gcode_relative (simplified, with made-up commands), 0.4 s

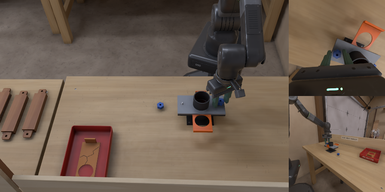R 503 116 81, 0 0 -100, 76 -65 0, 37. Base. Camera 1215 213 972, -55 -31 -78, -43 90 -6

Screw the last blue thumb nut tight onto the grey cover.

G91 G1 X0.9 Y-3.2 Z29.6 A-0.1 B0.1 C4.0 S36.7
